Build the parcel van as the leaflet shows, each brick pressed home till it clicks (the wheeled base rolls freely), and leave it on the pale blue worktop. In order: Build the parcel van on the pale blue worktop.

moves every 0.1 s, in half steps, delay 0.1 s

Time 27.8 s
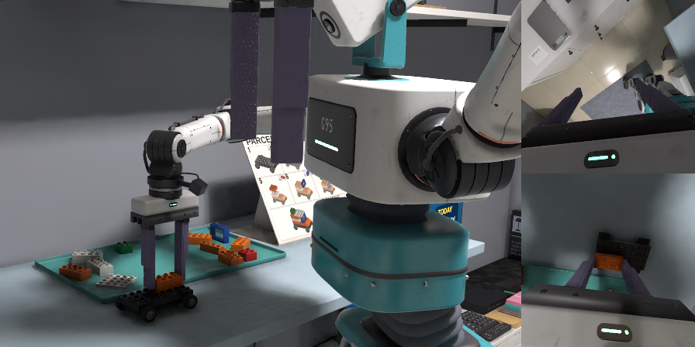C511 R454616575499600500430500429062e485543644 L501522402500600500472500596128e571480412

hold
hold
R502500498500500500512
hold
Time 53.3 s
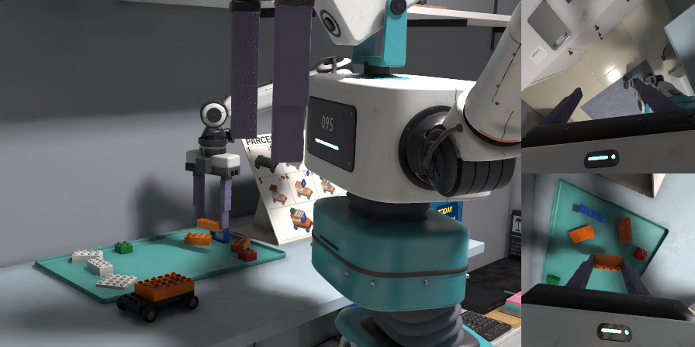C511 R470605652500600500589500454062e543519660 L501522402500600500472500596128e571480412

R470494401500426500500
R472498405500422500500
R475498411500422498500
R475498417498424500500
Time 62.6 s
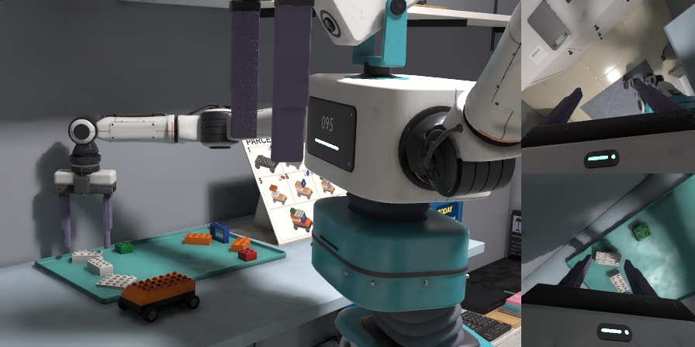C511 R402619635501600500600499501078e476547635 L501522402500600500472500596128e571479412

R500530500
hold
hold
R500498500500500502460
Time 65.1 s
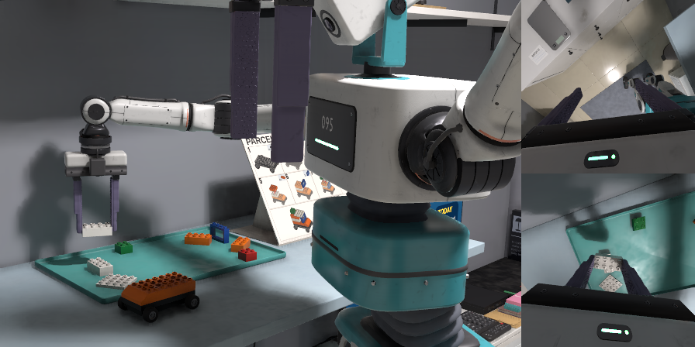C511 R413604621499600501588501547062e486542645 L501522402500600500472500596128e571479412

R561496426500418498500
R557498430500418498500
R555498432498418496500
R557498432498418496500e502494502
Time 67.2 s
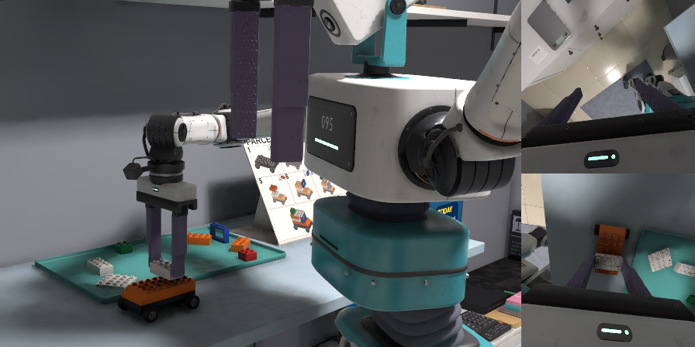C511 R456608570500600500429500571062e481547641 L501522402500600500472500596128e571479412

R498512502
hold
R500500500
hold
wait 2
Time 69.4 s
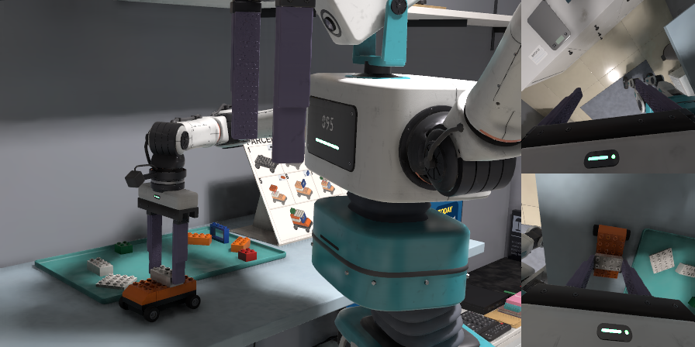C511 R455611570499600500429499571062e482547641 L501522402500600500472500596128e571480412

hold
hold
hold
R500500500500500498512
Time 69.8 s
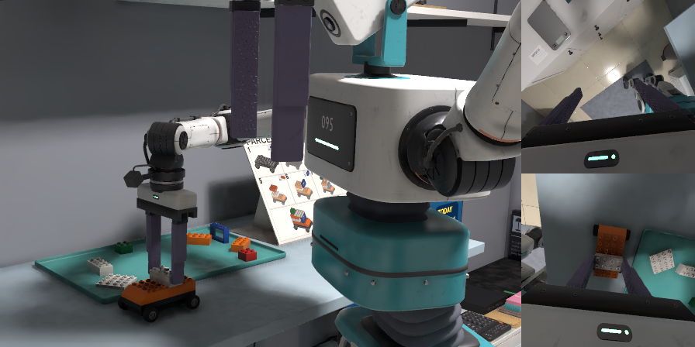C511 R456611570499600500429499571062e482547641 L501522402500600500472500596128e571479412

R502500498
hold
hold
hold
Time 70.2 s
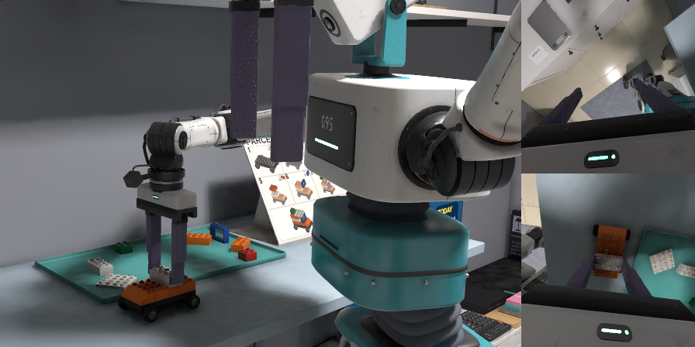C511 R456611570500600500430499571074e482547641 L501522402500600500472500596128e571479412

hold
hold
R498482502
R498456504500500500504
R479444523
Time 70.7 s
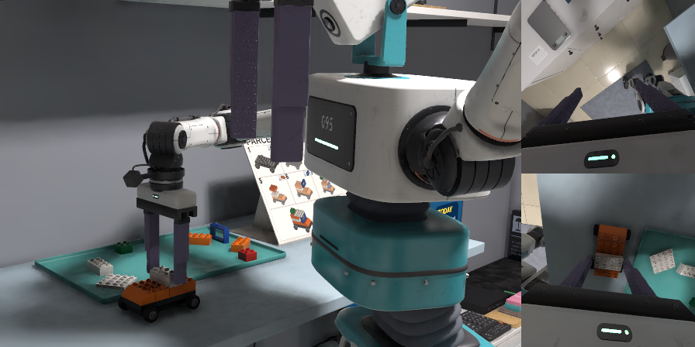C511 R456609571500600500429500571079e481545641 L501522402500600500472500596128e571479412

R454450550500502500500
R433468574500504498500
R425488585500506500500
R421500589500506500500
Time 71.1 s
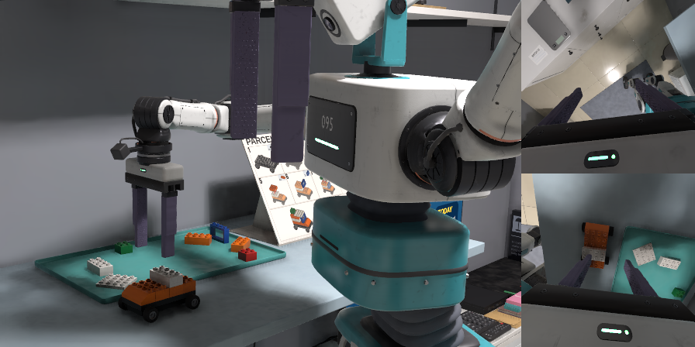C511 R445599582501600500431501572078e486541646 L501522402500600500472500596128e571479412

R421506589500508500500
R419512589502508502500
R419516589502508502500
R423520587502506502500
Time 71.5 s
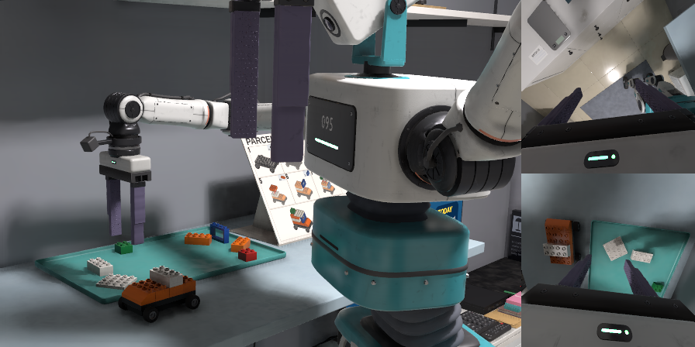C511 R427601602501600499435501576078e487541646 L501522402500600500472500596128e571479412

R427528583502504502500e484502487
R444538562502504502500
R469548533
R488540512
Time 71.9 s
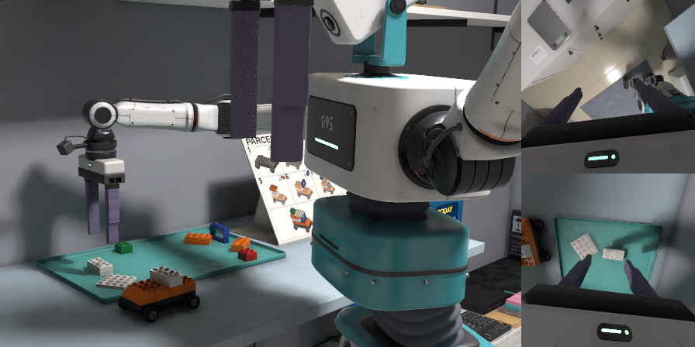C511 R414608617501600499438502578078e483543643 L501522402500600500473500596128e571479412

hold
hold
hold
hold
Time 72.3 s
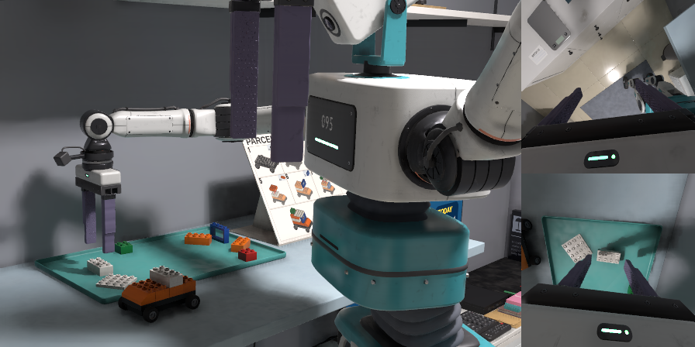C511 R413611617500600500438500578078e483543643 L501522402500600500472500596128e571479412

R500522502
R500544502
R500552502500498500500
R498544500
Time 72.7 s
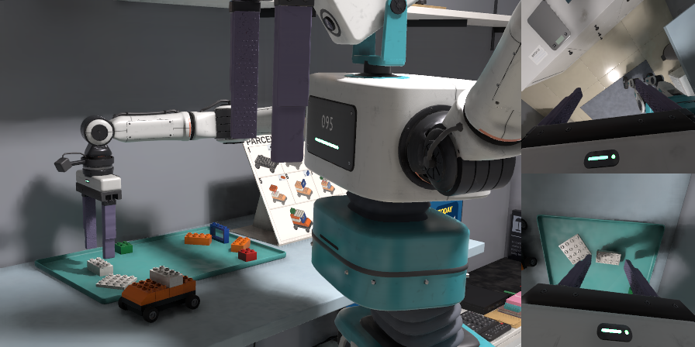C511 R413617618500600500438500578078e483546643 L501522402500600500472500596128e571479412

R500526500
hold
hold
R500500500500500502460
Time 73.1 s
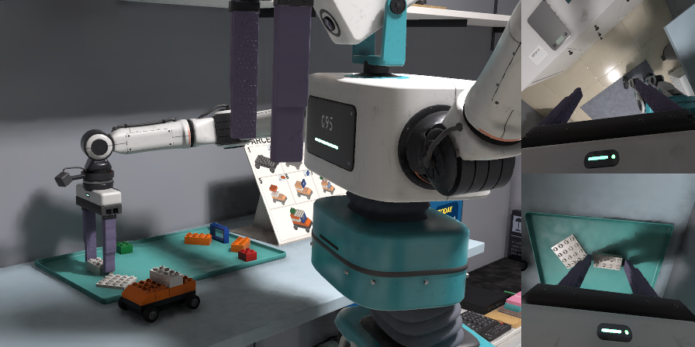C511 R413622618500600500437500578078e483547642 L501522402500600500472500596128e571479412

R500500500500500500460
R500500500500500500460
R500500498500500500460
R500500500500500500490
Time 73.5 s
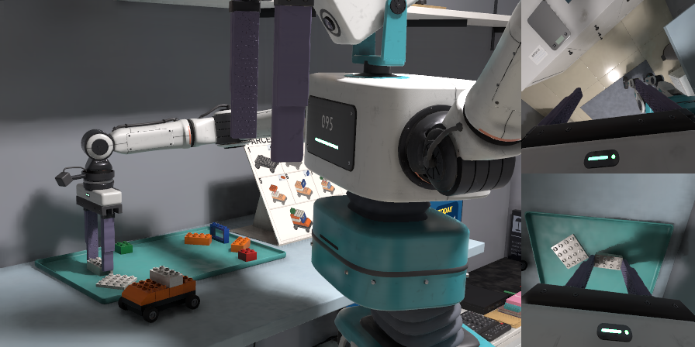C511 R413622618500600500437500578062e483547642 L501522402500600500472500596128e571479412

R500500500500500500490
R500500500500500500490
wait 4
R500476500
R500450498
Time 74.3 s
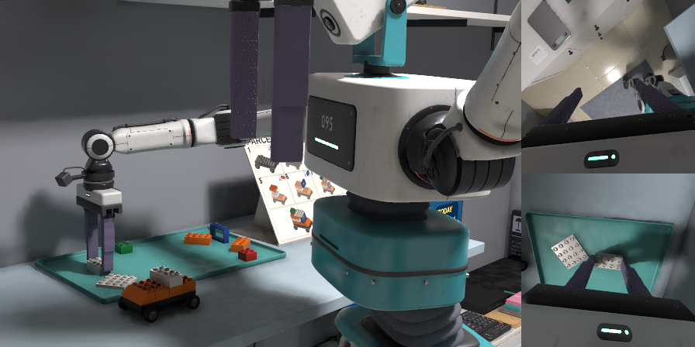C511 R413620618500600500437500578062e484546643 L501522402500600500472500596128e571479412

R506424492
R519412485
R543426464500498500500
R568450443500496498500
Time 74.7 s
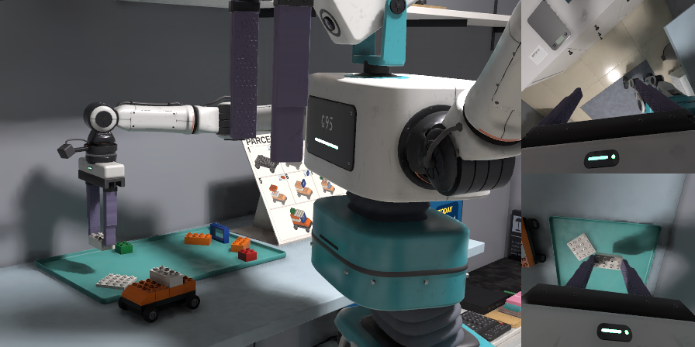C511 R417603614499600500437499577062e486542645 L501522402500600500472500596128e571479412

R583468431500494498500
R585476427498494498500e521482517
R585482427498494498500
R587486427498494498500
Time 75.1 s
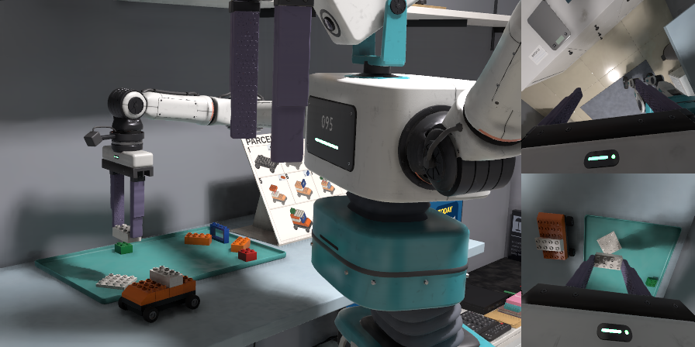C511 R435597599498600501433499575062e491538649 L501522402500600500472500596128e571479412

R589494425498494496500
R587500425498494496500
R583504427
R577510433500496498500
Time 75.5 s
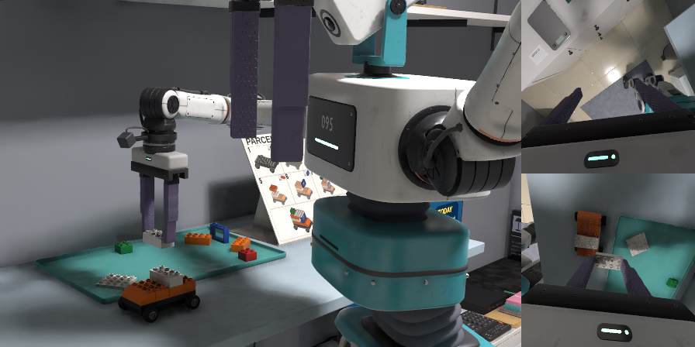C511 R454596583499600500431499572062e490539649 L501522402500600500472500596128e571479412

R554524454
R527534477498498498500
R510526490
hold
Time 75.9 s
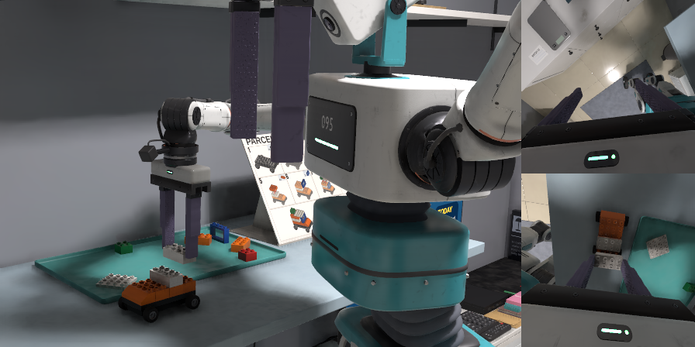C511 R462602577500600500429500571062e488541647 L501522402500600500472500596128e571479412

hold
hold
hold
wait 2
R498516498
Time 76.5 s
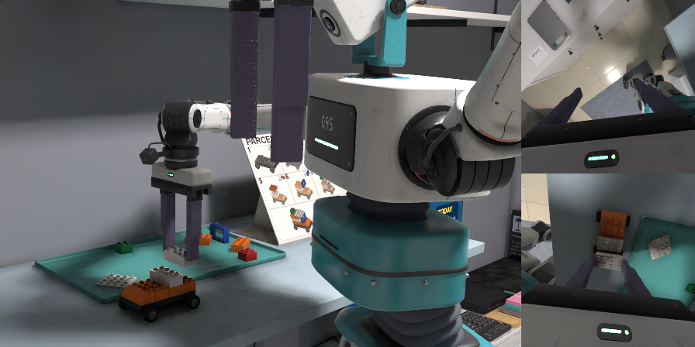C511 R462602577500600500429500571062e488541647 L501522402500600500472500596128e571479412

R496530496500502500500
R496532496
R498526498
R500514500
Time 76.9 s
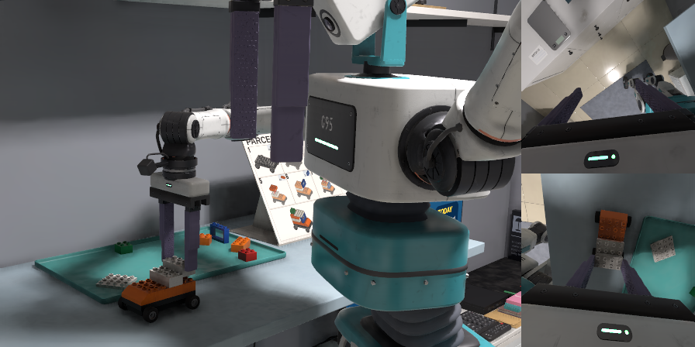C511 R461608576500600500430500571062e488543646 L501522402500600500472500596128e571479412

R500504500
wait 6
R500500498
R498502498
R498508500
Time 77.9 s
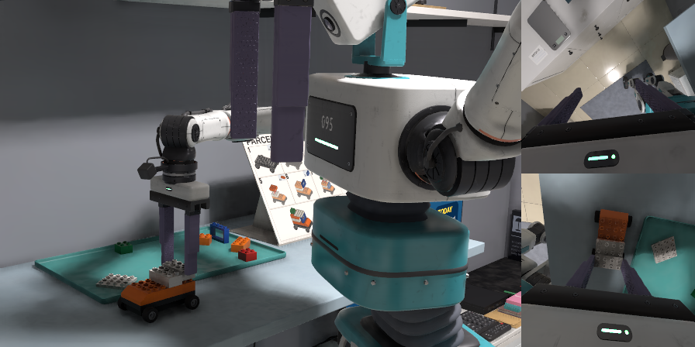C511 R461609576500600500430500571062e488544646 L501522402500600500472500596128e571479412

R502510500
R504512500
R506516500
R508522500
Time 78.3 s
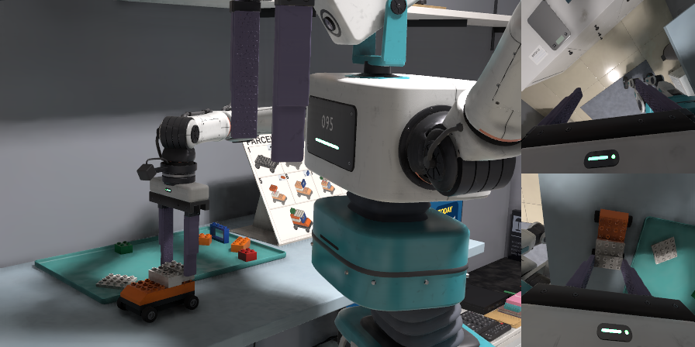C511 R461609576500600499430500571062e488544647 L501522402500600500473500596128e571479412

R510526502
R510526502
R512528502
R512532500
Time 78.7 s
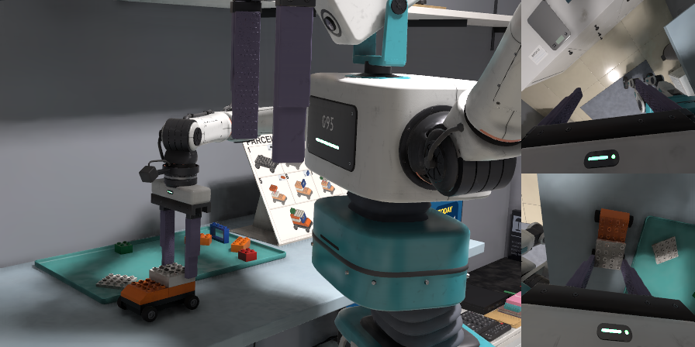C511 R462610576499600499430499572062e489544647 L501522402500600500472500596128e571479412

R498502500500500498500
hold
hold
hold
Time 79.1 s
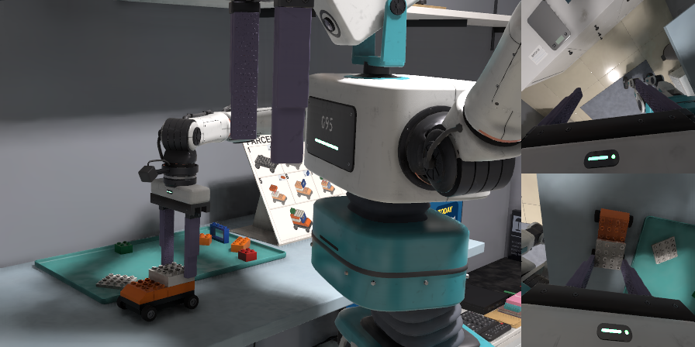C511 R461610576499600500430500572062e488544647 L501522402500600500472500596128e571479412

hold
hold
R502500498500498498512
hold
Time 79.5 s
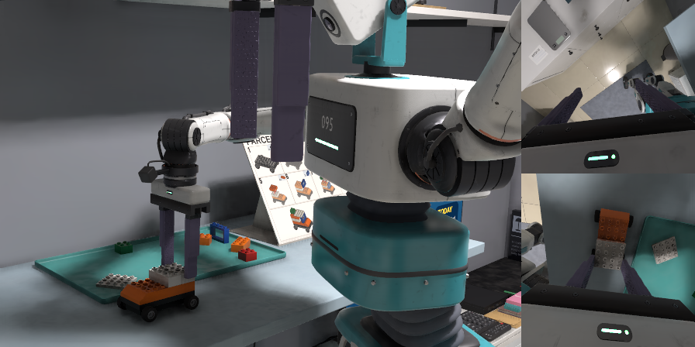C511 R461610576499600500430499571062e488544646 L501522402500600500472500596128e571479412

hold
hold
hold
hold
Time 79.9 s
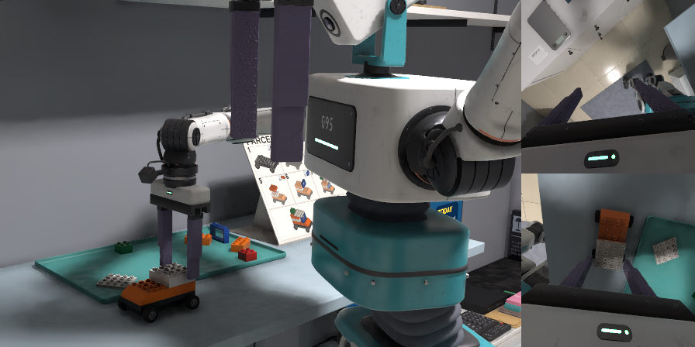C511 R462610576500600500429500571074e488544646 L501522402500600500472500596128e571479412

hold
R500482502
R500458504500500500504
R499450532500496500500
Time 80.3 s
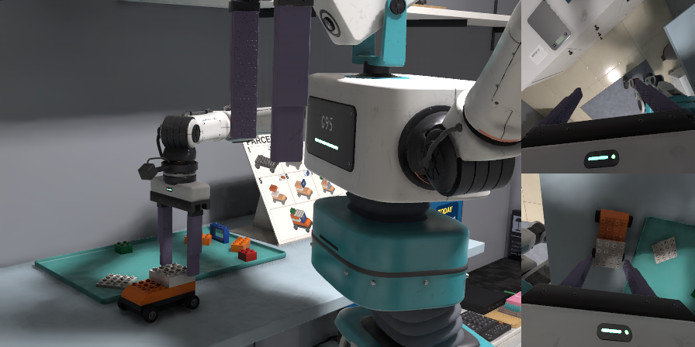C511 R462606576500600500430500571074e488543647 L501522402500600500472500596128e571479412

R501456570500490500500
R502472600500486500500
R502488612500482500500
R500498616502478498500
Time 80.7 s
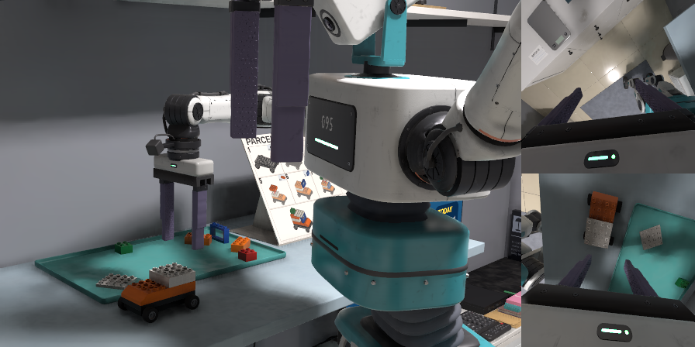C511 R461599596500600499423500563078e506533657 L501522402500600500472500596128e571479412

R502504616502476498500
R502506618502476500500
R502506618500474500500e578466509
R502506618500472500500e566478504
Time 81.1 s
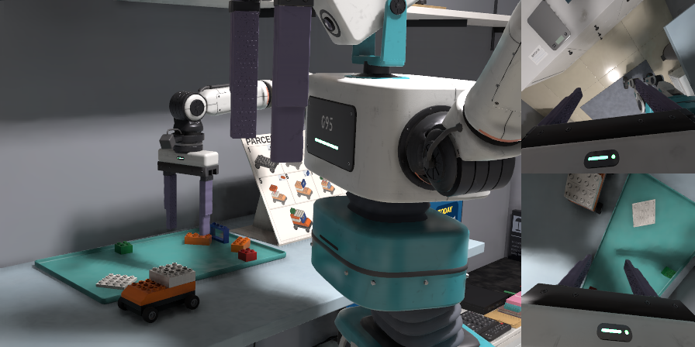C511 R461600621501600499412501548078e525524661 L501522402500600500472500596128e571479412

R500506616502472502500
R500506616502474502500
R502508618502474500500
R502508618502476500500
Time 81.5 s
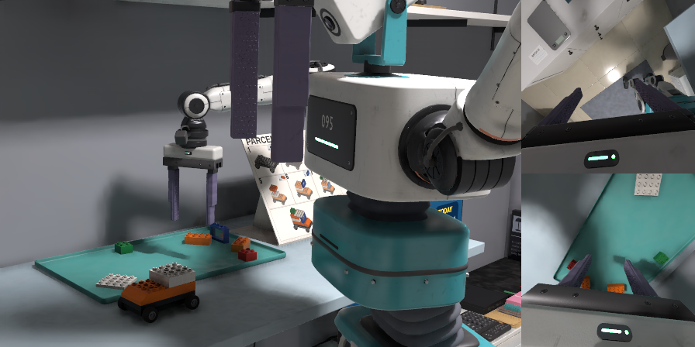C511 R461602647500600499405500530078e534521661 L501522402500600500472500596128e571479412

R502508616502478500500
R502510614502480500500
R500518608502482500500
R499532578502488500500
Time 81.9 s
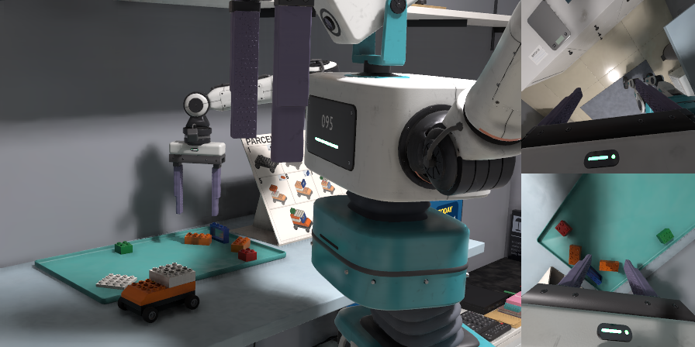C511 R461604672500600499401501515078e534521661 L501522402500600500472500596128e571479412

R500544542502494500500
R499536514
hold
R500502500
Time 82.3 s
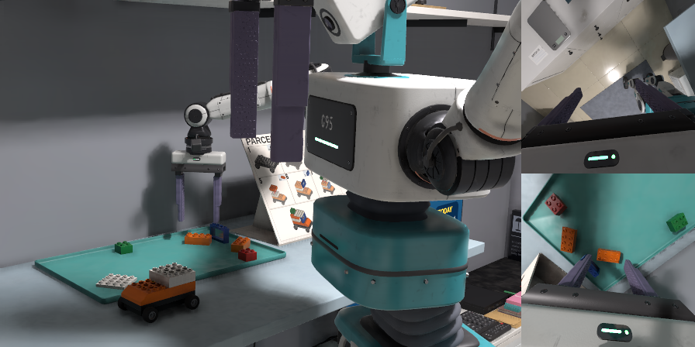C511 R461611678501600500401501512078e531522661 L501522402500600500472500596128e571479412

hold
hold
R498524498
R498548498500498502500e490514502
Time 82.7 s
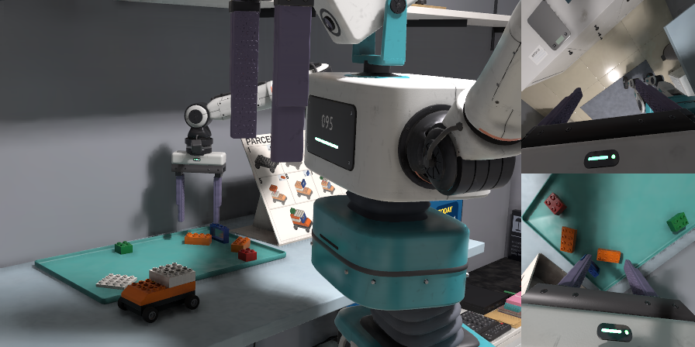C511 R461613678500600500401500512078e531522661 L501522402500600500472500596128e571479412

R498558498
R498550500
R500530500
hold
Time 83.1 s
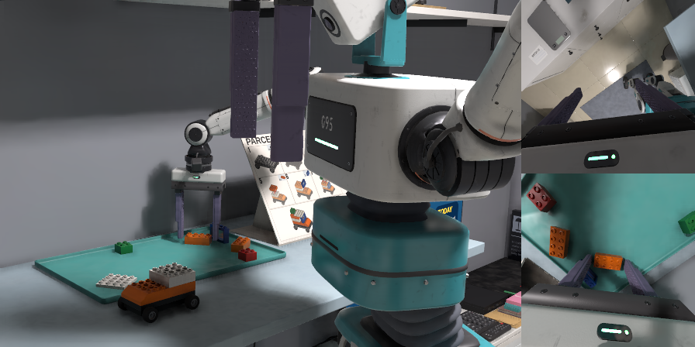C511 R461623677500600500401500512078e528525661 L501522402500600500472500596128e571479412

hold
R500498500500500500460
R500500500500500500460
R500500500500500500460
R500500500500500500460
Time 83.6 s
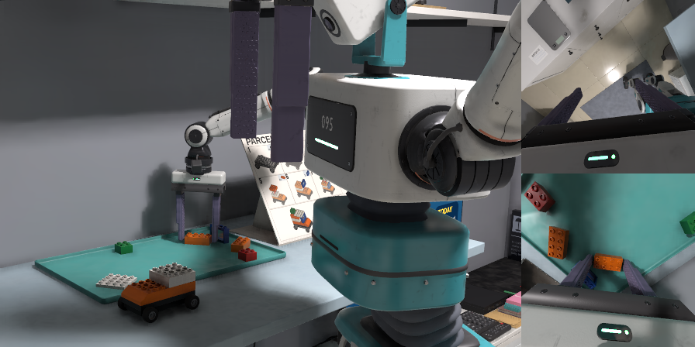C511 R461623677500600500401500512063e528525661 L501522402500600500472500596128e571479412

R500500500500500500490
R500500500500500500490
R500500500500500500490
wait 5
R500474500
R500446498500502500500
R501422486500510500500
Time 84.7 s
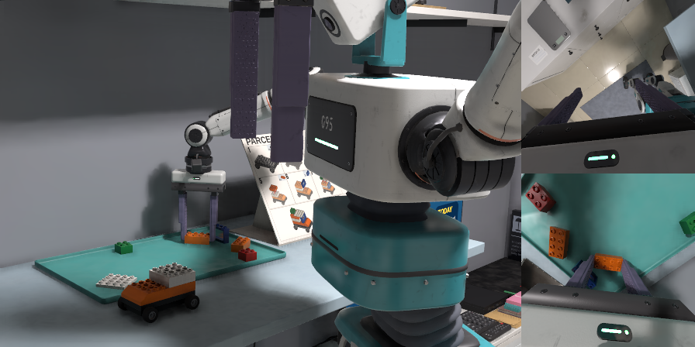C511 R461619677500600500401500512062e530523661 L501522402500600500472500596128e571479412

R497412466500522498500
R495434432500538498500
R494466400500554500500
R492484386498564500500e498500500
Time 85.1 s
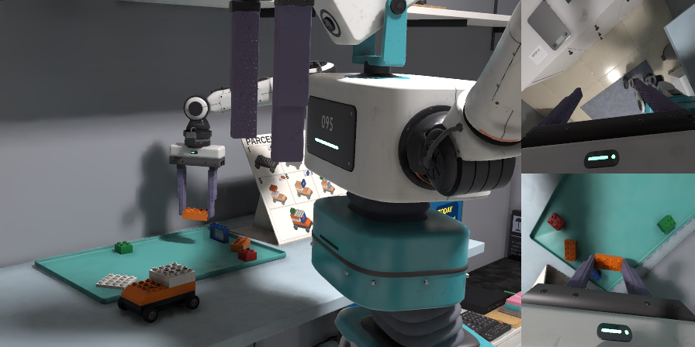C511 R460604666499600501406499533062e534520661 L501522402500600500472500596128e571479412

R492488386498570500500e486510501
R490490388498574500500
R492490392498576500500
R494490396496578500500
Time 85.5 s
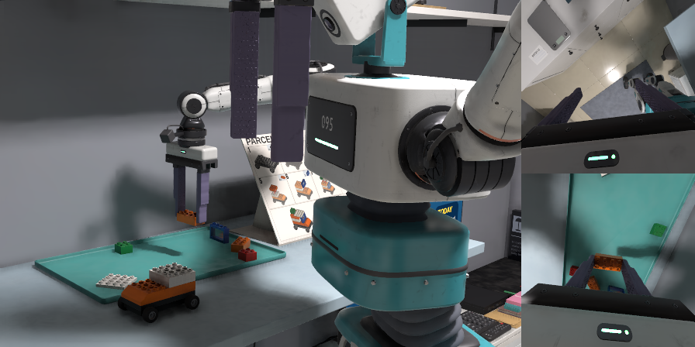C511 R459601642499600501436499577062e530522661 L501522402500600500472500596128e571479412

R494490400496578500500
R492490400498576500500
R492490398498576498500
R494492396498578500500
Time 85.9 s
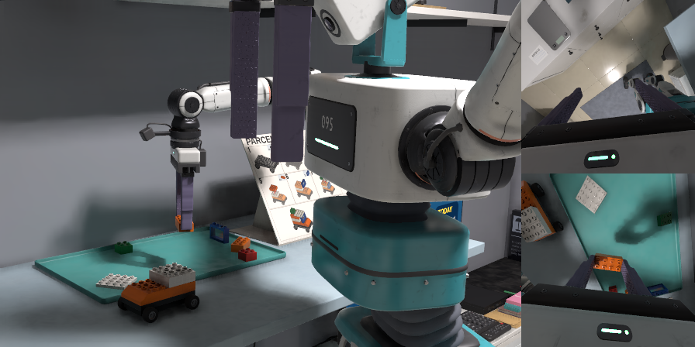C511 R458599620500600501488499599062e519527660 L501522402500600500472500596128e571479412

R492494394498576500500
R492496388498574500500
R492498384498572500500
R492502386500562500500e398544448
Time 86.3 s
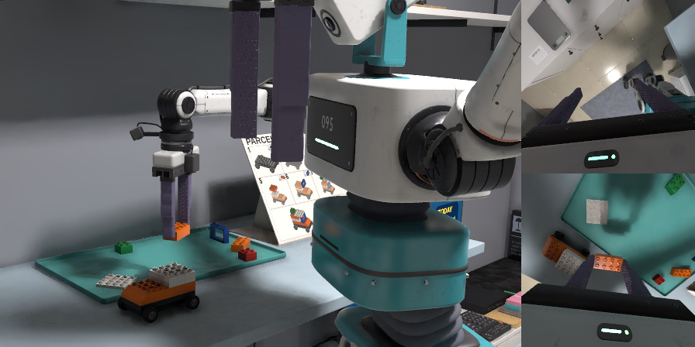C511 R457598596500600501543500590062e499537654 L501522402500600500472500596128e571479412

R492506394500552500500
R495522428498534500500
R499536464498516500500
R500526488498506502500
